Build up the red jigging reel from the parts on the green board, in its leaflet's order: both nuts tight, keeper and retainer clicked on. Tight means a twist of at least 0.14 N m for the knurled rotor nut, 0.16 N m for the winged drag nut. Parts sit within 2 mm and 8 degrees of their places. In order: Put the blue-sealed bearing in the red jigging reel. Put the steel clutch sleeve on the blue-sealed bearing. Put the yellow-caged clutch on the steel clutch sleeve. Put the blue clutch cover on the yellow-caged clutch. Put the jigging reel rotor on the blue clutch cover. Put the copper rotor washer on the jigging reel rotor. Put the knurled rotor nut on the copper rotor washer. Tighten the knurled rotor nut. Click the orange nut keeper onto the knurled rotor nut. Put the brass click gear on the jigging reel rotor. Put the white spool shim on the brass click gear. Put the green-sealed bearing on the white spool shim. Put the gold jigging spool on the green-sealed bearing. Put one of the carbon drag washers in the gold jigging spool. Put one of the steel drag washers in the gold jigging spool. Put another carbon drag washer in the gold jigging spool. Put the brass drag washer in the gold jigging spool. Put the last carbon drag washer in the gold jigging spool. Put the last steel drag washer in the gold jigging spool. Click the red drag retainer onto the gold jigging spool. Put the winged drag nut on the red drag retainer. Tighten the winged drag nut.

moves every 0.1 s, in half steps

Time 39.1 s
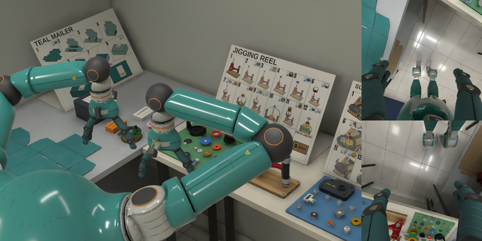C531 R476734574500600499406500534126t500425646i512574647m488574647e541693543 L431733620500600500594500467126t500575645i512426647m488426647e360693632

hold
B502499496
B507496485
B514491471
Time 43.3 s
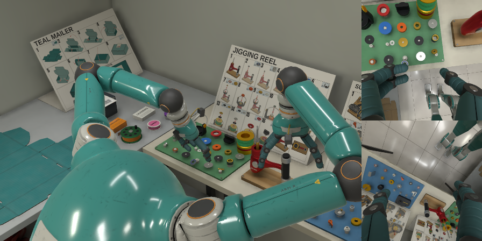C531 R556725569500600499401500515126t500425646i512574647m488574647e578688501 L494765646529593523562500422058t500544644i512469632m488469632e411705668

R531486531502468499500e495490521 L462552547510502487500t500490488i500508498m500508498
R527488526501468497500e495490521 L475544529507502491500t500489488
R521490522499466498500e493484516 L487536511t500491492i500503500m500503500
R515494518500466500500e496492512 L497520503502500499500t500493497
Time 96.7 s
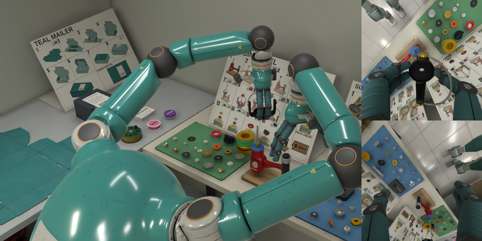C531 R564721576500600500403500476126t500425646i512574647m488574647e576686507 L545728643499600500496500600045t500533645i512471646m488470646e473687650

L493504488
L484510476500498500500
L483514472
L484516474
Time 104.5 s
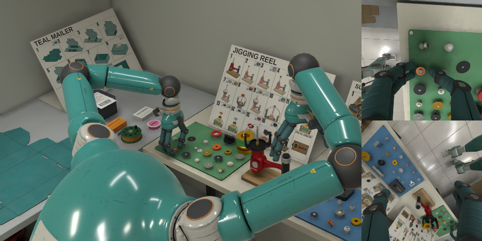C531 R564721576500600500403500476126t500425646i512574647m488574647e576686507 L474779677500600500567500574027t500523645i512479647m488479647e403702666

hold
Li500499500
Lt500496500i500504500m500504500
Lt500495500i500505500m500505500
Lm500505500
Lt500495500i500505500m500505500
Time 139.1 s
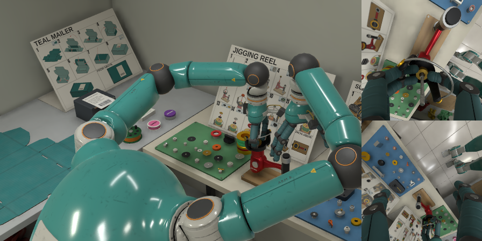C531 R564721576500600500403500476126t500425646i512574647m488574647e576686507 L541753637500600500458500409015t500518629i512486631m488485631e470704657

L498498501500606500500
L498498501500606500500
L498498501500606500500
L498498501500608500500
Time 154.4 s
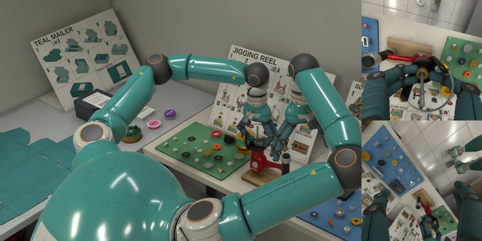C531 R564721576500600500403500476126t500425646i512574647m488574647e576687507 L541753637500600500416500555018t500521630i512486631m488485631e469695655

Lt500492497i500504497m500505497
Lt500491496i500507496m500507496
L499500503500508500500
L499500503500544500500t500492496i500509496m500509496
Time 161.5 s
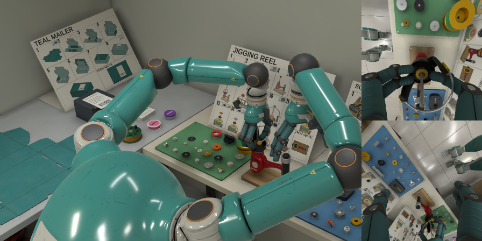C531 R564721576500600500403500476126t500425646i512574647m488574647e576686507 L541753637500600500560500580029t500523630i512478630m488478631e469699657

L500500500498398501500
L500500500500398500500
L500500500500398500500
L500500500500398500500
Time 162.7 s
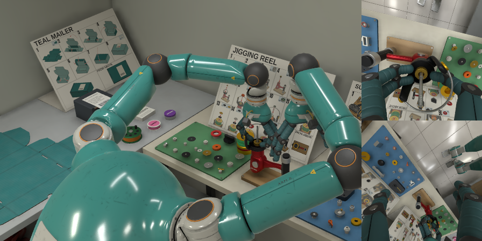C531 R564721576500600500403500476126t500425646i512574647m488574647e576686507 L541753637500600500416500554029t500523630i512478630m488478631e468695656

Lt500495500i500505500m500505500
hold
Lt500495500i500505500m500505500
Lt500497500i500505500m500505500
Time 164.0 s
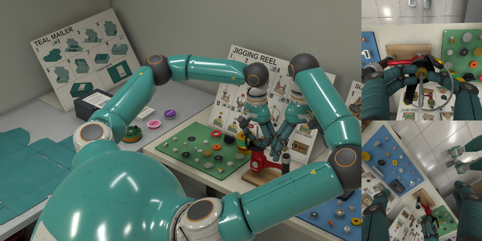C531 R564721576500600500403500476126t500425646i512574647m488574647e576686507 L541753637500600500431500572015t500518629i512485631m488485631e469696656

L500500500500602500500
L498500501500602500500
L498500501500602500500
L498500501500604500500e500502500
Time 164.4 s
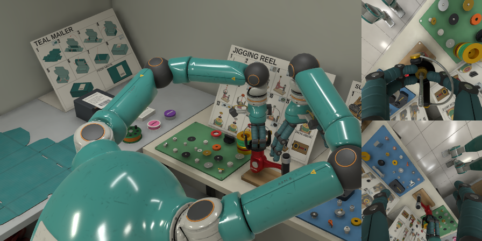C531 R564721576500600500403500476126t500425646i512574647m488574647e576686507 L541753637500600499511501599015t500517629i512485631m488485631e469699656

L498500501500604500500
L498500501500602500500
L498500501502602499500
L498500501499602498500
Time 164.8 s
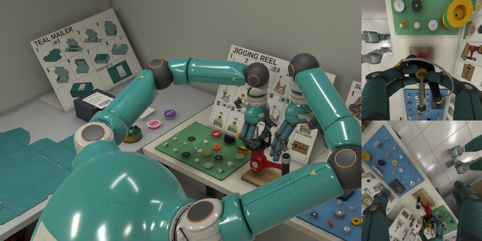C531 R564721576500600500403500476126t500425646i512574647m488574647e576687507 L541753637500600500571500570015t500518629i512485631m488485631e469700656

L498500501500604500500
L498500501500604500500
L498500501500602500500
L498500501500602500500e500500500
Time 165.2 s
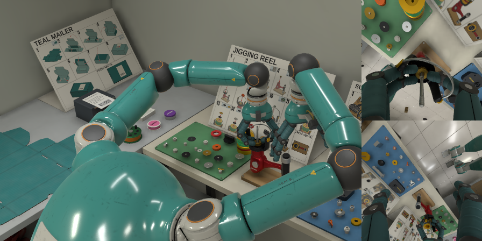C531 R564721576500600500403500476126t500425646i512574647m488574647e576687507 L541753637500600499599500490015t500518629i512485631m488485631e470702657

L498500501500602500500
L500500500500602500500
L500500500499604498500
L500500500499604498500
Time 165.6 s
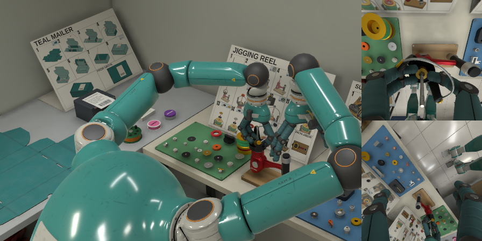C531 R564721576500600500403500476126t500425646i512574647m488574647e576686507 L541753637500600499571500430015t500518629i512485631m488486631e470703657

L500500500502604499500
L500500500502602499500
L500500500500602500500
L500500500500604500500
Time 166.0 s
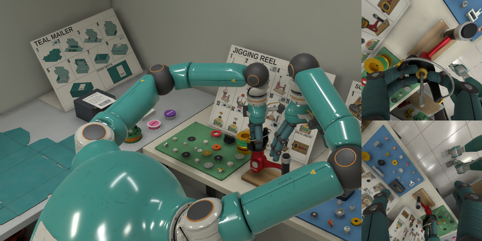C531 R564721576500600500403500476126t500425646i512574647m488574647e576686507 L541753637500600500491500400015t500518629i512485631m488486631e470705657

L500500500500604500500
L500500500500604500500e498500501
L500500500500602500500
L500500500500602500500
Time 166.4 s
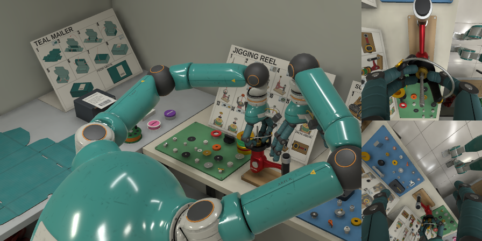C531 R564721576500600500403500476126t500425646i512574647m488574647e576687507 L541753637500600500424500436015t500518629i512485631m488486631e470706657

L500500500500602500500
L500500500499604498500
L500500500499604498500
L500500500500580500500
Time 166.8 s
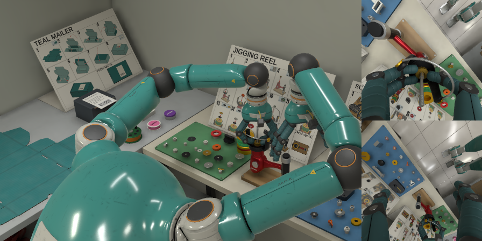C531 R564721576500600500403500476126t500425646i512574647m488574647e576686507 L541753637500600499400500506015t500518629i512485631m488485631e470707657

L500500500500538500500
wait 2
Lt500494497i500506497m500507496
Lt500498499i500502499m500502499
Lt500501500i500499500m500499500
Lt500502500i500498500m500498500
Lt500504500i500496500m500496500
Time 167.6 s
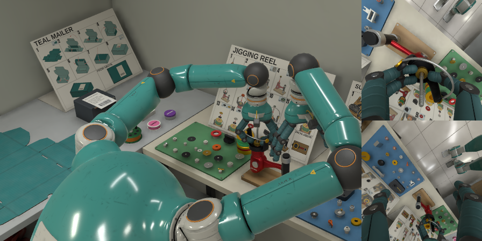C531 R564721576500600500403500476126t500425646i512574647m488574647e576686507 L541753637500600499401500515017t500519629i512484631m488484631e470708657

L500500500t500505500i500495500m500495500
Li500494500m500494500
Lt500501500i500496500m500496499
hold
hold
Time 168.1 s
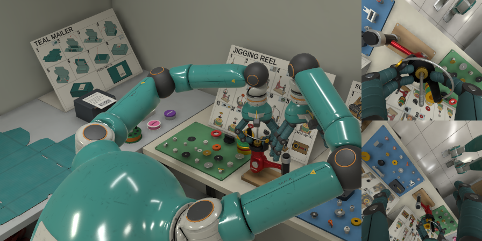C531 R564721576500600500403500476126t500425646i512574647m488574647e576686507 L541753637500600499401500515028t500523629i512478631m488478631e470708657

L500500500500494500500
L500500500500458500500
L500500500500418500500e500492500
Re500498500 L500500500500400500500
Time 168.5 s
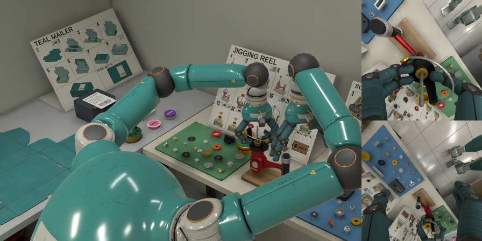C531 R564721576500600500403500476126t500425646i512574647m488574647e576687507 L541753637500600499400500493028t500523629i512478631m488478630e470707657

L500500500501396502500
L500500500500398500500
L498506501498398501500
L501498502500396500500
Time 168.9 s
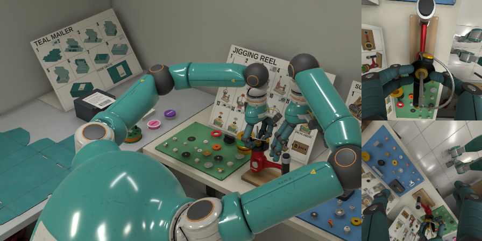C531 R564721576500600500403500476126t500425646i512574647m488574647e577686507 L541754637500600500441500419028t500523629i512478631m488478630e470705657

L500498500500396500500
L500500500500398500500
L500500500500398500500
L500500500500398500500
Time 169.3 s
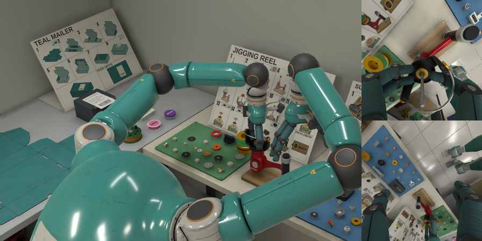C531 R564721576500600500403500476126t500425646i512574647m488574647e576686507 L541753637500600500505500400028t500523629i512478631m488478630e470704657

L500500500500396500500
L500500500498396501500
L500500500498398501500
L500500500500398500500e500486500
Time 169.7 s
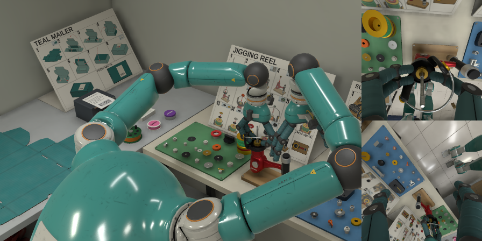C531 R564721576500600500403500476126t500425646i512574647m488574647e576686507 L541753637500600499581500441028t500523629i512478631m488478630e470704657

L500500500500398500500
L500500500500398500500
L500500500501398502500
L500500500501396502500
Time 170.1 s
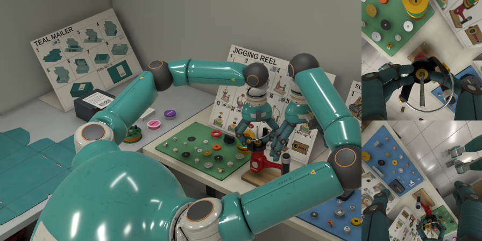C531 R564721576500600500403500476126t500425646i512574647m488574647e576686507 L541753637500600500599500514028t500523629i512478631m488478630e469701657

L500500500500396500500
L500500500500398500500
L500500500500398500500
L500500500500398500500e497484497
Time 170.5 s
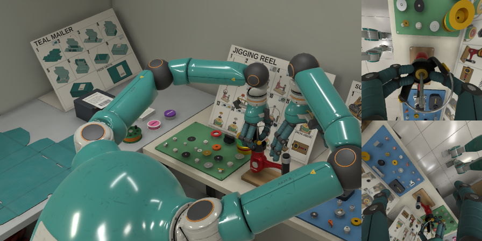C531 R564721576500600500403500476126t500425646i512574647m488574647e576686507 L541753637500600500568500574028t500523629i512478631m488478630e469700657

L500500500500396500500
L500500500498398501500
L500500500500398500500
L500500500500396500500
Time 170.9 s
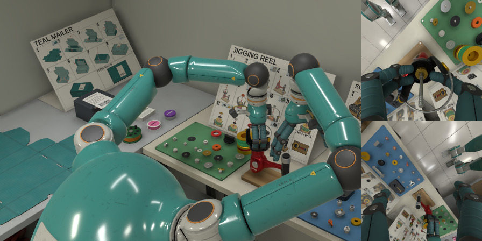C531 R564721577500600500403500476126t500425646i512574647m488574647e576687507 L541753637500600500487500599028t500523629i512478631m488478630e469697656

L500500500500398500500
L500500500500398500500
L500500500500404500500
L500500500500440500500
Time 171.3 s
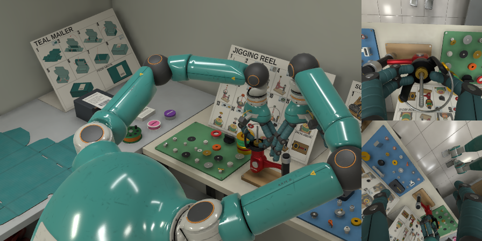C531 R564721576500600500403500476126t500425646i512574647m488574647e577687507 L541753637500600500422500563028t500523629i512478631m488478630e469696656

L500500500500478500500
hold
hold
hold
Lt500493500i500505500m500505500
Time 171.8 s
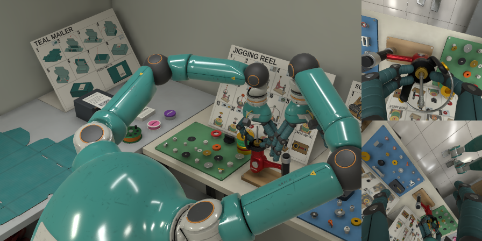C531 R564721576500600500403500476126t500425646i512574647m488574647e577687507 L541753637500600500416500555028t500523629i512478631m488478630e469695655

hold
Li500505500
Lt500502500i500505500m500505500
Li500505500
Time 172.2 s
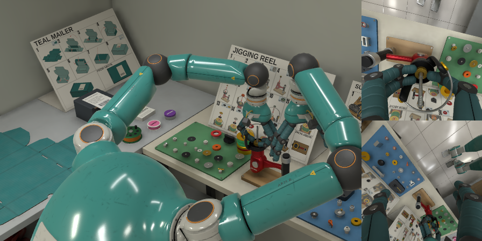C531 R564721577500600500403500476126t500425646i512574647m488574647e576687507 L541753637500600500416500555017t500518630i512484631m488483630e469695656

Li500505500m500505501
Lt500499499i500501499m500501500
Lt500491496i500506496m500505497
Lt500485492i500510493m500510493
Lt500484491i500514492m500513492
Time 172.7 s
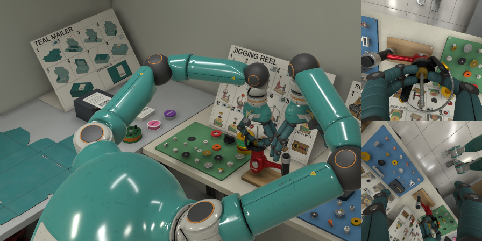C531 R564721576500600500403500476126t500425646i512574647m488574647e577687507 L541753637500600500416500555015t500518629i512486631m488485631e469695655

L498502501500514500500
L498502501500552500500t500483490i500516491m500515491
L498502501500586500500
L498502501500602500500m500516491
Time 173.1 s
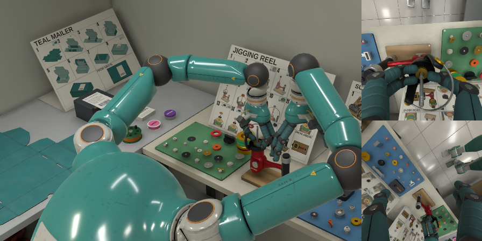C531 R564721576500600500403500476126t500425646i512574647m488574647e577687507 L541753637500600500441500580015t500518629i512485631m488485631e469697656

L500502500500604500500e503506501
L500502500500604500500
L500502500500604500500
L500502500500602500500
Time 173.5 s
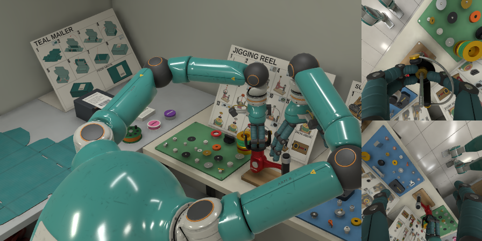C531 R564721576500600500403500476126t500425646i512574647m488574647e576686507 L541753637500600500515500599015t500518629i512485631m488485631e469698656

L500502500500602500500
L500502500500602500500
L500502500500604500500
L500500500500602500500
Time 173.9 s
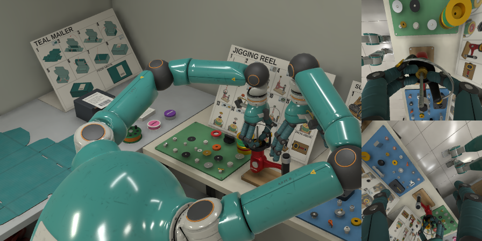C531 R564721576500600500403500476126t500425646i512574647m488574647e576686507 L541753637500600499580501560015t500518629i512486631m488485631e469701657

L500500500500602500500e498504501
L500500500499604498500
L498500501499602498500
L500500500502602499500
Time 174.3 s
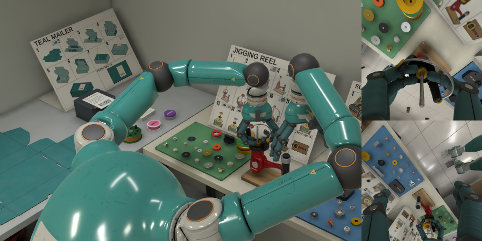C531 R564721576500600500403500476126t500425646i512574647m488574647e576686507 L541753637500600499599500487015t500518629i512486631m488486631e469702657

L500500500502592499500
L499502503500552500500
L500502504500516500500t500484491i500519489
hold
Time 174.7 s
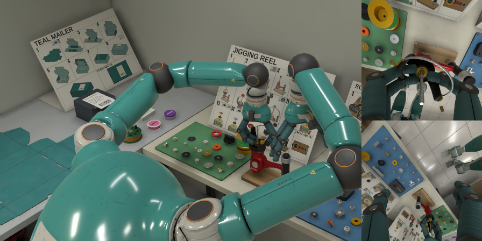C531 R564721576500600500403500476126t500425646i512574647m488574647e576686507 L541753636500600500585500448015t500517629i512484632m488487632e470703657

hold
L502502506500528500500
L502502506500552500500
L502502506500538500500
